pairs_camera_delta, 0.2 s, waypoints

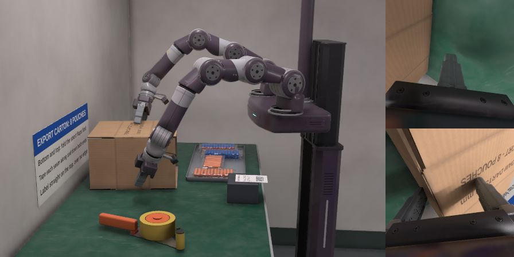R -229 -12 2065, -21 91 -37, 0 -37 -93, 94. L -195 196 1765, -40 75 52, 10 60 -79, 0. Base. Camera 658, 0 -97 -23

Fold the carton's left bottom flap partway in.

R: position x=-5 y=+12 z=+1 rotation rx=+0.5 ry=+0.8 rz=+0.5 | L: position x=+16 y=+1 z=-8 rotation rx=-14.8 ry=-1.4 rz=-4.8 grip=+1 | base forward=+0 left=+0 turn_left=+0.1
